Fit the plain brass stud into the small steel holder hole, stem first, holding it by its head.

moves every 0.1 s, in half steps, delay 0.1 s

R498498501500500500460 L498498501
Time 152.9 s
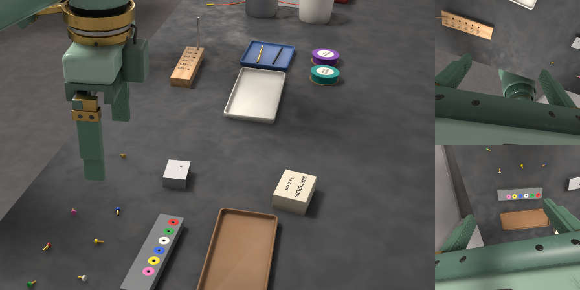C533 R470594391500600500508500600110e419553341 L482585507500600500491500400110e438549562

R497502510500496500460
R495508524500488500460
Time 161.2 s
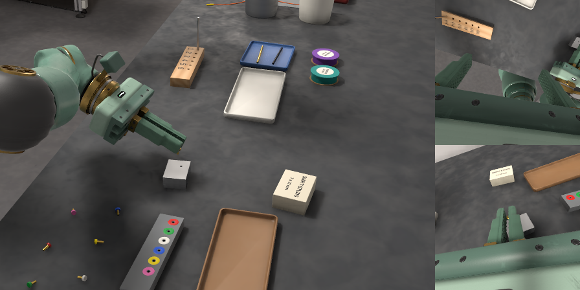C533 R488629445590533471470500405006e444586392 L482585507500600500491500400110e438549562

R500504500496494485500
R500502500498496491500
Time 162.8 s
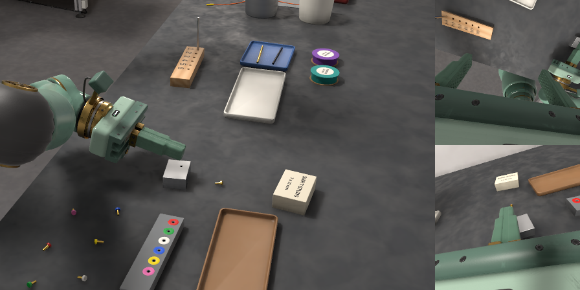C533 R488631445594523475474501403000e443589392 L482585507500600500491500400110e438549562

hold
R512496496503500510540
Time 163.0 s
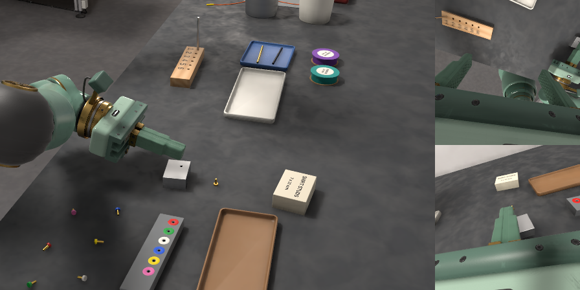C533 R488631445594523475474501403000e443589392 L482585507500600500491500400110e438549562

R524490492505500524540
R534486489509500538535
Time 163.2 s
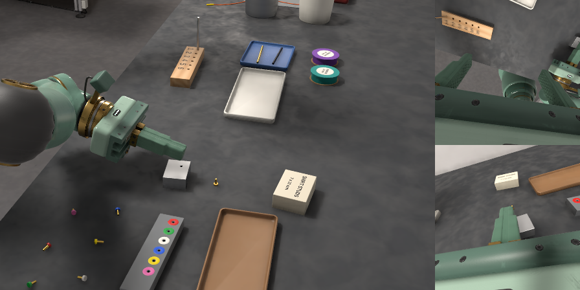C533 R491631444592529475474501403024e444584391 L482585507500600500491500400110e438549562

R540484487513500550500
R544486485516500561500
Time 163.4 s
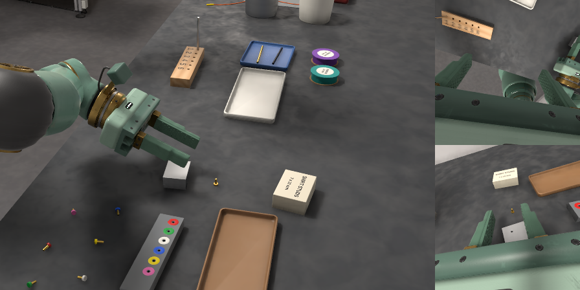C533 R495629443586544476473500404044e444577387 L482585507500600500491500400110e438549562

R542492486519500571500
R533502490519500576500
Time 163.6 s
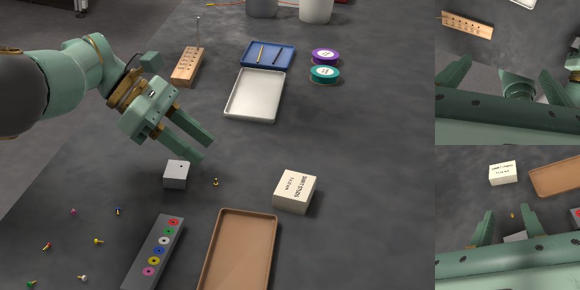C533 R500628441573566479473499404044e444573383 L482585507500600500491500400110e438549562

R522512493521498574500
R512522496520498570500
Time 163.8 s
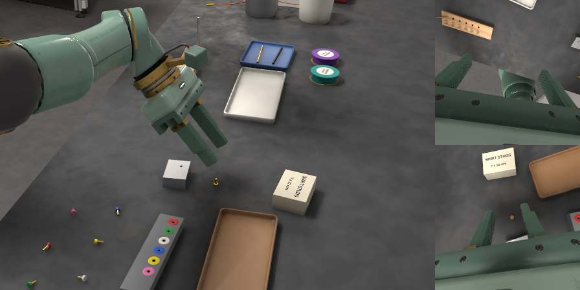C533 R503629440551585485473499404044e444573383 L482585507500600500491500400110e438549562

R503528498515500564500
R496528501512500553500
